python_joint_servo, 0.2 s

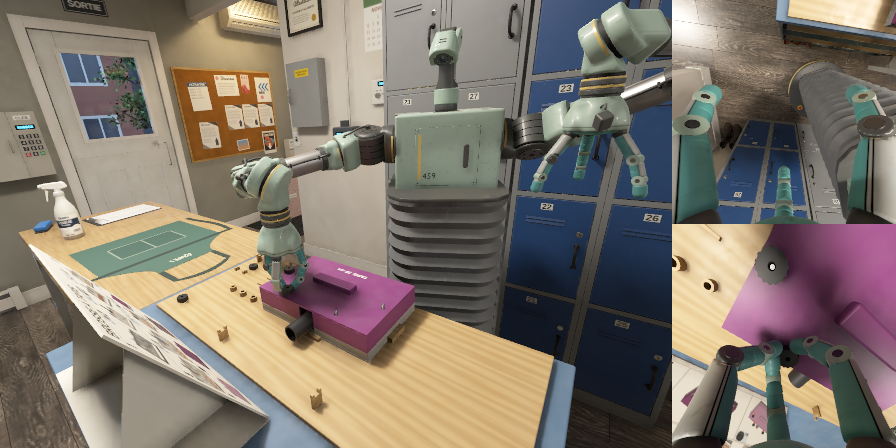R joints 71 60 -66 107 -140 124 109, 455 -353 91, -2 0 -100, 31 95 0, 11, tips 0 -11 144, 13 9 145, -11 -10 139. L joints 127 52 -97 127 -97 115 -41, 343 223 288, 0 0 -100, 21 -98 0, 142, tips 0 82 147, 71 -41 147, -71 -41 147. Torso joints 369. Base. Camera 1006 -72 445, -91 -26 -34, -24 97 -7
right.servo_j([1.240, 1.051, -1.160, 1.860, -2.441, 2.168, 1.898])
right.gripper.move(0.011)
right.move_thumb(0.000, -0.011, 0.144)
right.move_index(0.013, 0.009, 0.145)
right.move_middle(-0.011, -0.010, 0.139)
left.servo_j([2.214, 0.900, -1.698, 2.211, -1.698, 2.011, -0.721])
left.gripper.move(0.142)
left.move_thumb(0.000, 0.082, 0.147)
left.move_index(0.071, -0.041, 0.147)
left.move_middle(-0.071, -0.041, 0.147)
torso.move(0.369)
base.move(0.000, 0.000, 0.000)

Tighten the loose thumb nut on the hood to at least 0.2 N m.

right.servo_j([1.242, 1.041, -1.161, 1.852, -2.444, 2.163, 1.896])
right.gripper.move(0.007)
right.move_thumb(0.000, -0.012, 0.144)
right.move_index(0.014, 0.009, 0.145)
right.move_middle(-0.012, -0.010, 0.139)
left.servo_j([2.213, 0.900, -1.699, 2.209, -1.699, 2.011, -0.724])
